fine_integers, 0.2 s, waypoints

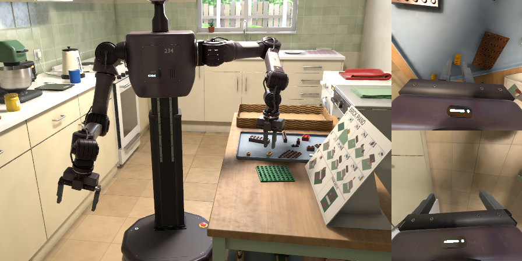R 528 -302 -16, -1 -27 -96, 8 96 -27, 110. L 220 455 50, 0 0 -100, 56 83 0, 23. Base. Camera 1653 50 623, -94 6 -33, 6 100 -2
52829,-30201,-1621,-1209,-31077,4230,11000,22005,45537,4969,-9142,-30039,32,2338,0,0,0

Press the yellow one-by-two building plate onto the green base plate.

52824,-30188,-1609,-1210,-31081,4212,11000,21972,45621,3510,-9263,-30005,47,2338,-1,17,-3
